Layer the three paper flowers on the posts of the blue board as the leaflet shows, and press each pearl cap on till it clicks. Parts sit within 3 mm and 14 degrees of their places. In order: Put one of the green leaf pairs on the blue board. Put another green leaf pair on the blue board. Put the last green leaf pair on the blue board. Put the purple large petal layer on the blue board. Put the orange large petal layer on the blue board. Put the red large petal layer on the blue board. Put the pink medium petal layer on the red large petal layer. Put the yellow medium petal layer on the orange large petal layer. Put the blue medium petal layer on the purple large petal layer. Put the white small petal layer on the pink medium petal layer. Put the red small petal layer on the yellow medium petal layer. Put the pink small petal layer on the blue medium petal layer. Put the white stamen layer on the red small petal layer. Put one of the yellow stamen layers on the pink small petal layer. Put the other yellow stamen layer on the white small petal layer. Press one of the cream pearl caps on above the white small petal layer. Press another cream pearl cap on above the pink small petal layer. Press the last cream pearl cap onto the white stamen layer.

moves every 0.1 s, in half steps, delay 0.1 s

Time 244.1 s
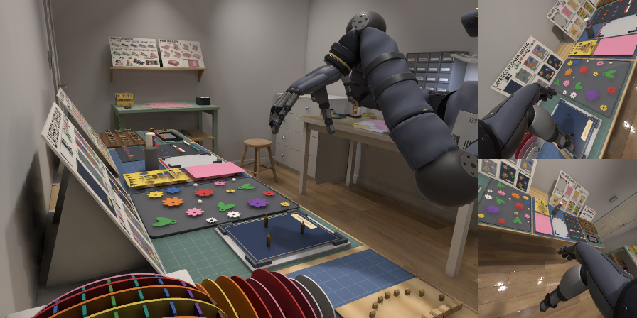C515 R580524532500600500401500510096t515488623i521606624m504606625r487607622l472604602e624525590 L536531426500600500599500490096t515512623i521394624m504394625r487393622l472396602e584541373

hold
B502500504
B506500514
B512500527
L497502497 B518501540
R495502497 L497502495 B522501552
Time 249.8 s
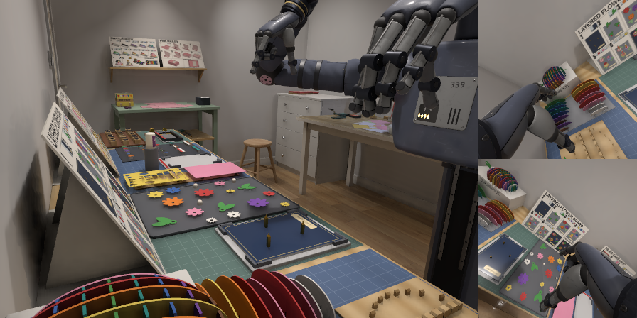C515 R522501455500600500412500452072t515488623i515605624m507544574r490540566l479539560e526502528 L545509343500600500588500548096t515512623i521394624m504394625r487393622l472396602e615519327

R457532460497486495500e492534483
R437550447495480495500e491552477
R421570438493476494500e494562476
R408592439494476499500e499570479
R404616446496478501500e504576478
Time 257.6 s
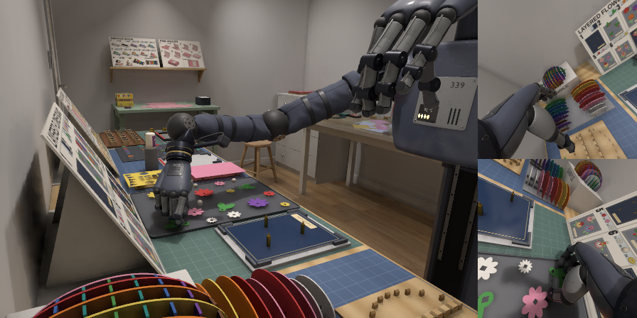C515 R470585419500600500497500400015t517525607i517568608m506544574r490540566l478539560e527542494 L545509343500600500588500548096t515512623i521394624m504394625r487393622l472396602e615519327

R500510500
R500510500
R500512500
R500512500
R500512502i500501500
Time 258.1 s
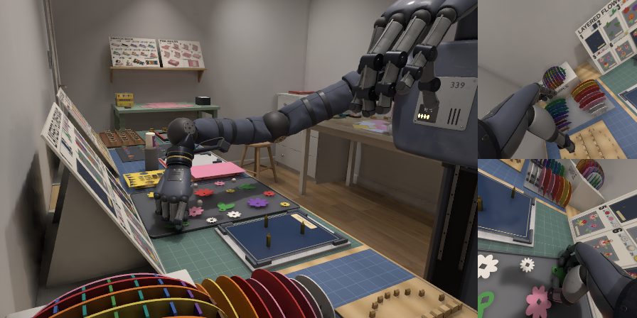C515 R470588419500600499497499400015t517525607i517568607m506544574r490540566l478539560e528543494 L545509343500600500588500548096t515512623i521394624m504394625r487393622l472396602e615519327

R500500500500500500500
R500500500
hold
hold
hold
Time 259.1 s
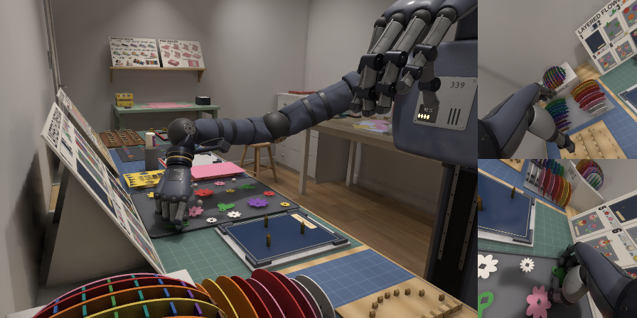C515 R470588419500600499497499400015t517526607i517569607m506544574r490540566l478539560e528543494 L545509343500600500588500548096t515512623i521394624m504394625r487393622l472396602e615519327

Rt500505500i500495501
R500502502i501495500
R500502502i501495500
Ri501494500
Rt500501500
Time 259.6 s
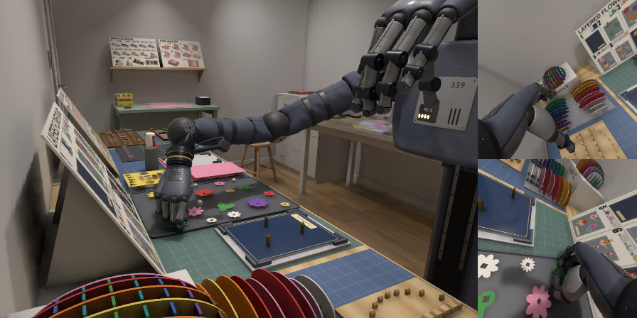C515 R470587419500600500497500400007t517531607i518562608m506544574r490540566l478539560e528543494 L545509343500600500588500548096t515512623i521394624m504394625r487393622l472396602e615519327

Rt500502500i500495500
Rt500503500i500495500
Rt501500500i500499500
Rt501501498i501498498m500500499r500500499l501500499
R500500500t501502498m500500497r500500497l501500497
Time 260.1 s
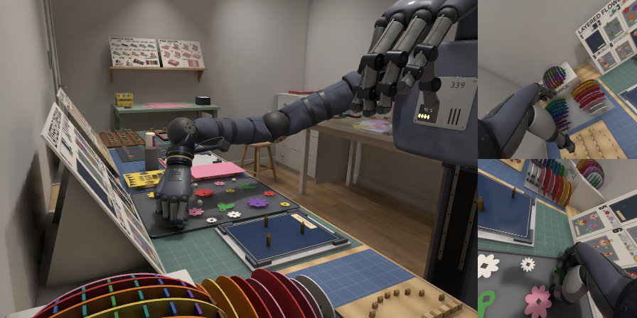C515 R471588419500600500497500400004t517531607i518558608m506544574r490540566l478539560e528543494 L545509343500600500588500548096t515512623i521394624m504394625r487393622l472396602e615519327

R500494500t500504498i500496498
R500482500t500503499i500496499m500500497r500500497
R502466499500504502500m500500497r500500497l500500498
R510454494500506500500m500500497l500500498
R529450483500508500500t500501499m500500497r500501498l500501498
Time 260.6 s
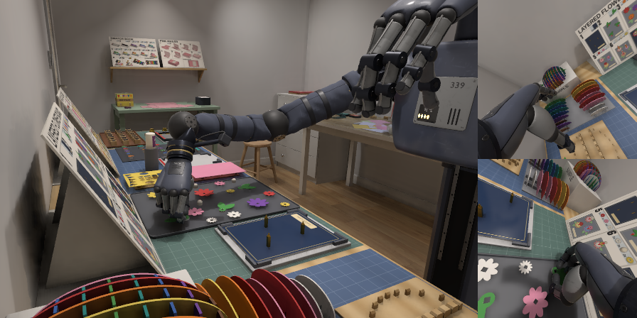C515 R471583419500600500495500400003t518533607i518559608m506544569r490540562l479539556e527542495 L545509343500600500588500548096t515512623i521394624m504394625r487393622l472396602e615519327

R549450471500510500500
R570468462500512500500r500502499
R582484453500514500500m500500501
R587496450500514498500
R588498448500514498500
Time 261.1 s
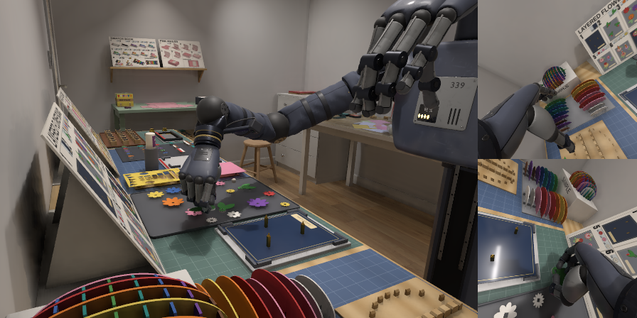C515 R488573409499600500484500401003t518532607i518558608m507544568r490542560l479540554e528544499 L545509343500600500588500548096t515512623i521394624m504394625r487393622l472396602e615519327

R589502451500514500500t500502499
R587502450500514500500m500500499
R577506458500512498500
R560508466500510498500t499502498r500500499l500500499
R539512477500506500500m500500499
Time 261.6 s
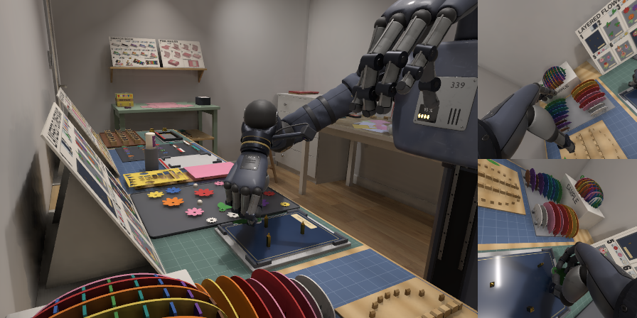C515 R511574397500600500472500404003t518532607i518558608m507544567r490542560l479540554e532550495 L545509343500600500588500548096t515512623i521394624m504394625r487393622l472396602e615519327

R522514487498504500500
R509510496t500501499
Rm500500501r500500501l501500501
hold
R500502500
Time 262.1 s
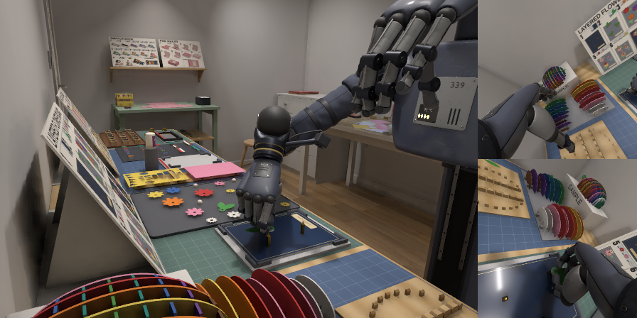C515 R515577394500600500469500405003t517533607i518558608m507544567r490541560l479540554e534553493 L545509343500600500588500548096t515512623i521394624m504394625r487393622l472396602e615519327

hold
hold
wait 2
R500500498502498500500
R499502498
R500506498
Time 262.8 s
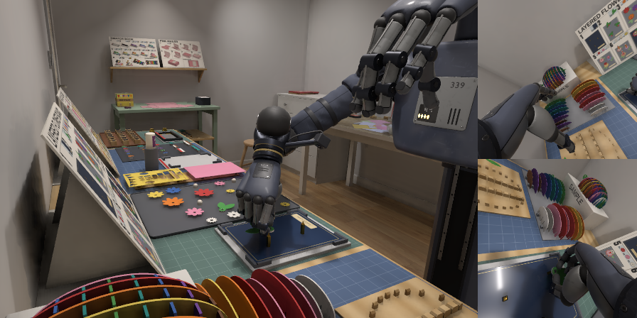C515 R515577394500600501470501405003t517533607i518558608m507544567r490542560l479540554e534553492 L545509343500600500588500548096t515512623i521394624m504394625r487393622l472396602e615519327

R500510500
R500510500
R500510500
R502512500
R502512500
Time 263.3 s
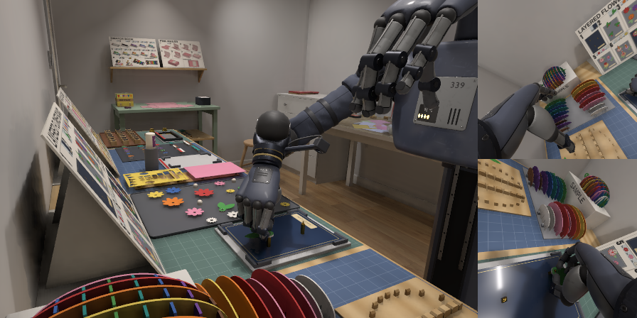C515 R515579394500600500470500405003t517533607i518558608m507544567r490542560l479540554e534554492 L545509343500600500588500548096t515512623i521394624m504394625r487393622l472396602e615519327

R500498500
R502492500
hold
hold
hold
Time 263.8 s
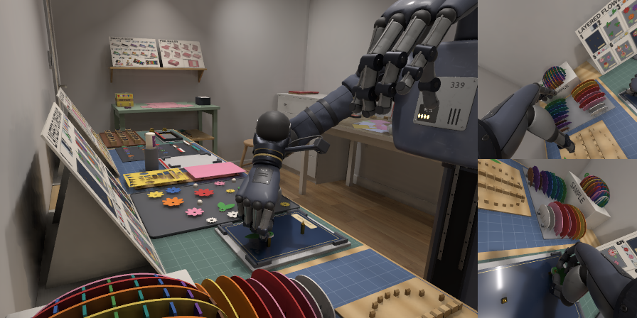C515 R515579394500600501470501405003t517533607i518559608m507544568r490542560l479540555e534554492 L545509343500600500588500548096t515512623i521394624m504394625r487393622l472396602e615519327

hold
R501496502
R501492502
R501490502
R500488500
R500490500
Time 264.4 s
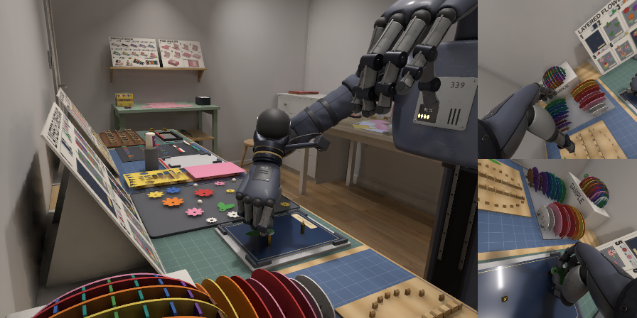C515 R515578394500600501470501405003t517533607i518558608m507544567r490542560l479540555e534553492 L545509343500600500588500548096t515512623i521394624m504394625r487393622l472396602e615519327

R500492500
hold
R500498500
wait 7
R500504500
R500508500
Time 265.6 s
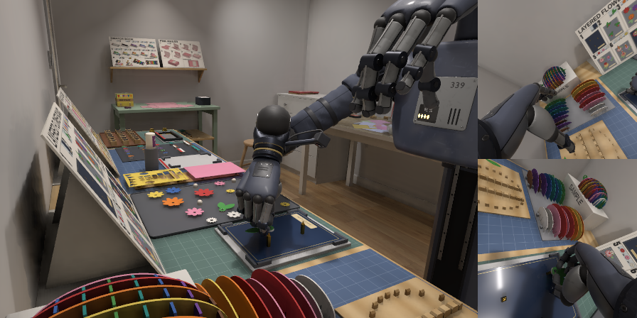C515 R515577394500600501470501405003t517533607i518558608m507544567r490542560l479540554e534553492 L545509343500600500588500548096t515512623i521394624m504394625r487393622l472396602e615519327

R500510500
R502510500
R502512500
R500512500500500502500
R500512502
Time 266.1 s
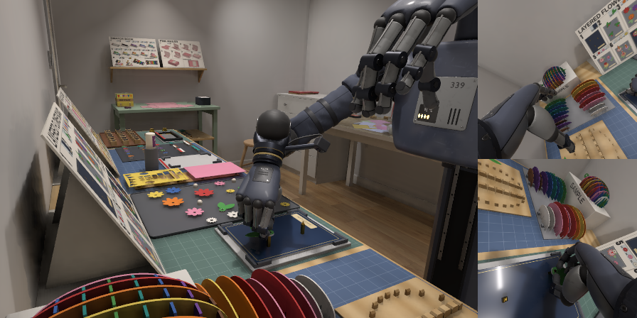C515 R515579394500600500470500405003t517533607i518558608m507544568r490542560l479540555e534554492 L545509343500600500588500548096t515512623i521394624m504394625r487393622l472396602e615519327

R501514502500500500500
R501514502
R501512502
R501494502i501495497
hold
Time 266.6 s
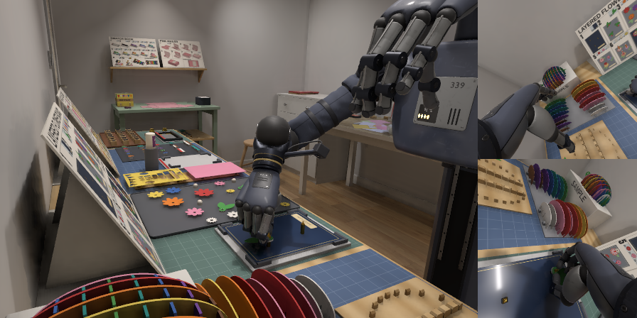C515 R515582394500600500470500405003t517533606i518559609m507544568r490542560l479540555e535555493 L545509343500600500588500548096t515512623i521394624m504394625r487393622l472396602e615519327

hold
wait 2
Rm500500499
R502500500r499500499l500500499
R500504500
R500506500
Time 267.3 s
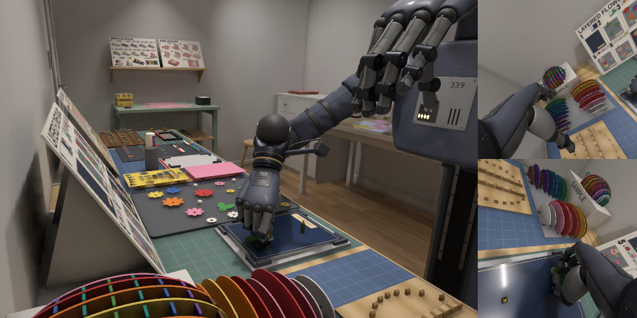C515 R515581394500600500470500405003t517533606i518559608m507544567r490542560l479540554e535554493 L545509343500600500588500548096t515512623i521394624m504394625r487393622l472396602e615519327

R502508500
R502510500i501496498
R501512502m500500501r500500501l500500501
R501512502
R501508502
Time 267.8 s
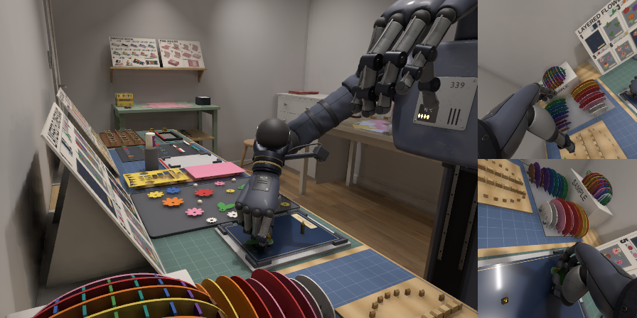C515 R515584394500600500470500405003t517533606i518559608m507544567r490541560l478540554e536556493 L545509343500600500588500548096t515512623i521394624m504394625r487393622l472396602e615519327

R502504500
Ri501495497m500500499r500500499l501500499
hold
Ri501496498
Ri500498500l500500501
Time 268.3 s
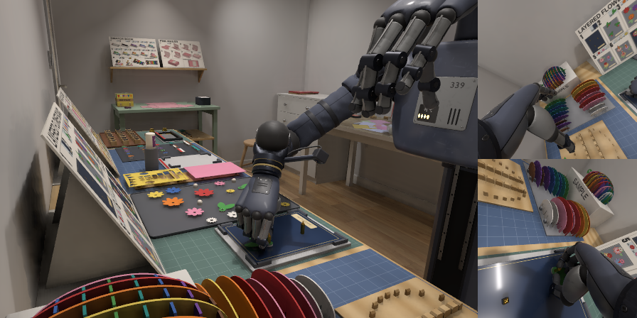C515 R515584394500600500470500405003t517533606i518559608m507544567r490541559l479540554e536556493 L545509343500600500588500548096t515512623i521394624m504394625r487393622l472396602e615519327

Rt500499500i500501500m500500501r500500501
Rt500498500i500502500
Rt500496502i500504500
Rt500495500i500505500
Ri499506500m500500503r500500502l500500502
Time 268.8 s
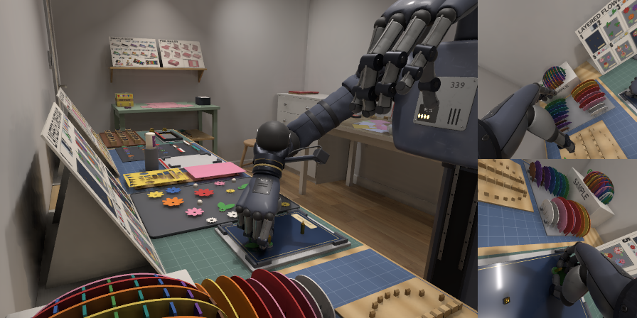C515 R515585394500600500470500405006t517531607i518561608m507544567r490541560l478540555e536556493 L545509343500600500588500548096t515512623i521394624m504394625r487393622l472396602e615519327

Rm500500505r500499503
Rm500500505r500498503
Rr500499503l500500502
Rt500498500i500502499m500500502
R500490500
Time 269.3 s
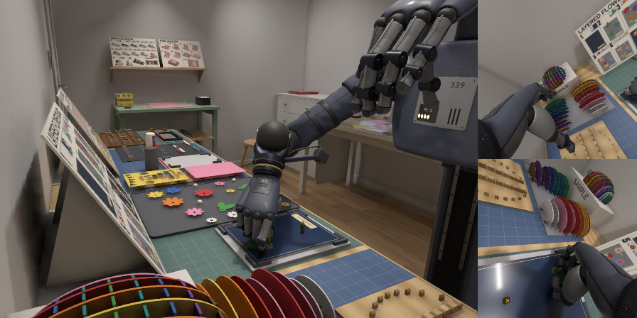C515 R515584394500600500470500405013t517527606i517567608m507544573r490540564l478540558e536556493 L545509343500600500588500548096t515512623i521394624m504394625r487393622l472396602e615519327

R500478502r500500501l501500501
R498462508500496500500
R497452518500490500500
R494458546500484500500l500499501
R490472578500478500500
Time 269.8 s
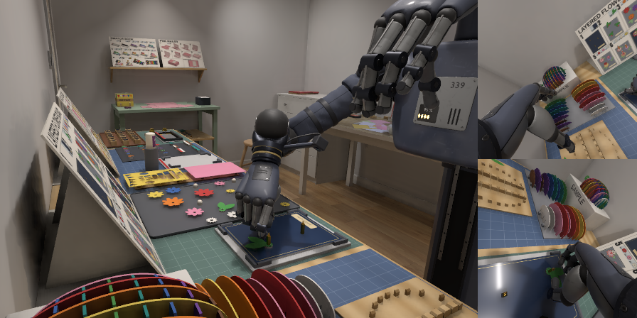C515 R515576397499600500475500403016t517525606i517569607m507543574r490540566l479540559e533552497 L545509343500600500588500548096t515512623i521394624m504394625r487393622l472396602e615519327

R488486596500474498500
R486496602500472498500
R486500602500472500500
R488500602500472498500
R488500602500472498500
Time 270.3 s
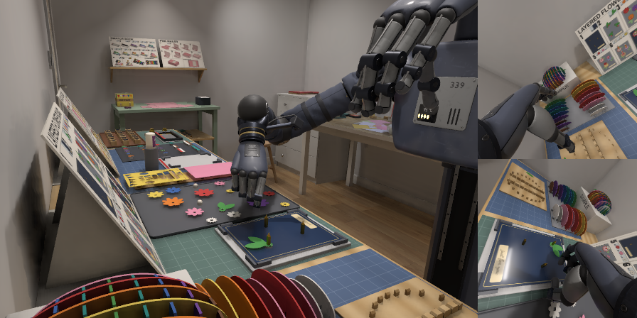C515 R511573423499600500500500400016t517525606i517569607m507543574r490540566l478539560e535547521 L545509343500600500588500548096t515512623i521394624m504394625r487393622l472396602e615519327

R486500604500472500500
R486502604500472498500
R486502604502472499500
R486500604502472499500
R486500602500472498500
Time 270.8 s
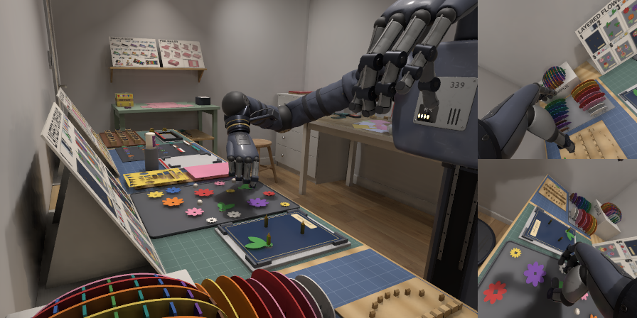C515 R507573449499600500524500403016t517525606i517569607m507543574r490540566l478539560e539542537 L545509343500600500588500548096t515512623i521394624m504394625r487393622l472396602e615519327

R486506602500472500500
R487512600502474500500
R489526582502476499500
R493538558500480498500
R496536532500486498500
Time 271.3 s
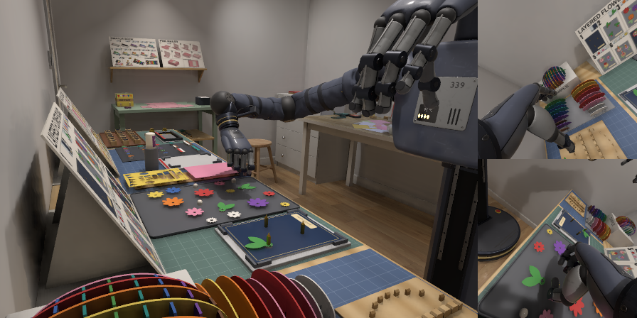C515 R503576476499600500548500412016t517525606i517569607m507543574r490540566l478539560e545535549 L545509343500600500588500548096t515512623i521394624m504394625r487393622l472396602e615519327

R499528512502490500500
R500518502
hold
R500500500
hold
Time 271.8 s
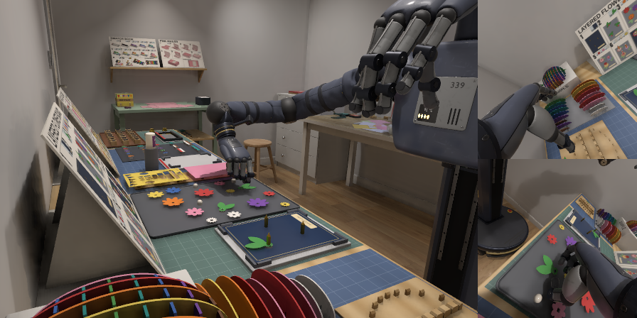C515 R503582480500600500554500416016t517525606i517569607m507543574r490540566l478539560e546537549 L545509343500600500588500548096t515512623i521394624m504394625r487393622l472396602e615519327

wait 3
R500500498
R503502495
R504504491
R504506493
R501508494
R501508496
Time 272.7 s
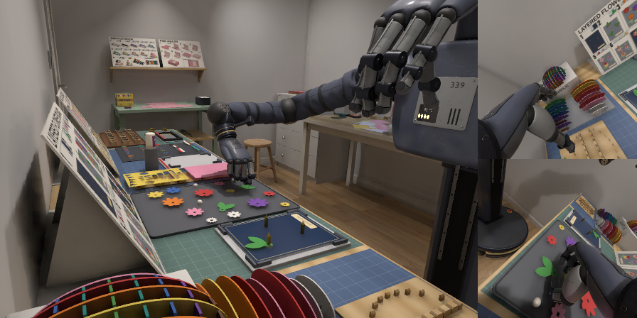C515 R503583479500600500554500416016t517525606i517569607m507543574r490540566l478539560e546537548 L545509343500600500588500548096t515512623i521394624m504394625r487393622l472396602e615519327

R500506498
R500506498
R500510500
R500512500
R502510500
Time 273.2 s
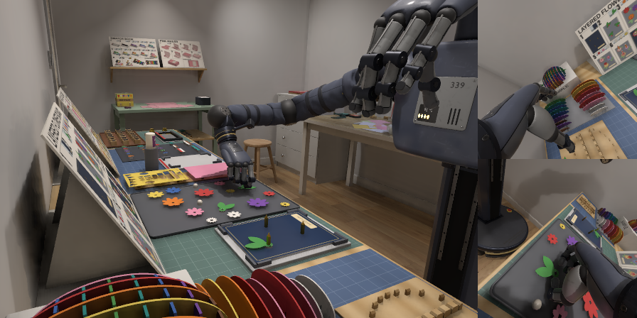C515 R503586478500600500554500416016t517525606i517569607m507543574r490540566l478539560e546539548 L545509343500600500588500548096t515512623i521394624m504394625r487393622l472396602e615519327

R502510500
R500510500
R500512500
R500512500
R500500500i499500501
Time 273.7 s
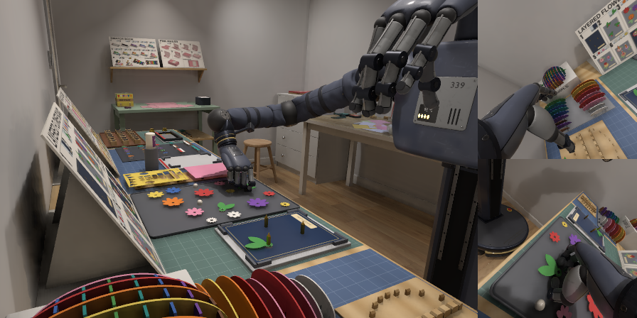C515 R504588478500600500554500416016t517525606i518568607m507543574r490540566l478539560e546539548 L546509343500600500588500548096t515512623i521394624m504394625r487393622l472396602e615519327

hold
hold
Ri500500501
hold
Ri500501501
hold
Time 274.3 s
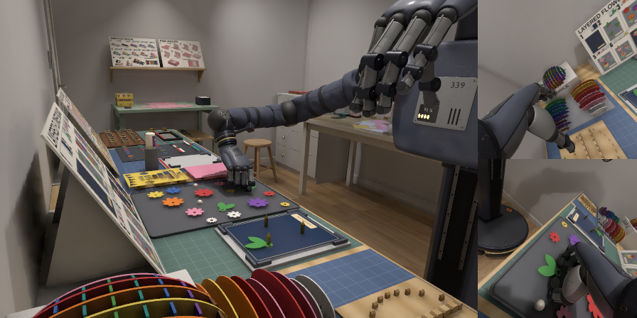C515 R504588478500600500554500416016t517525606i517568607m507543574r490540566l478539560e546539548 L545509343500600500588500548096t515512623i521394624m504394625r487393622l472396602e615519327

hold
Ri499501501
Ri499501502
R500500500
Rt500505500i500495501
Ri501495500
Ri501494499
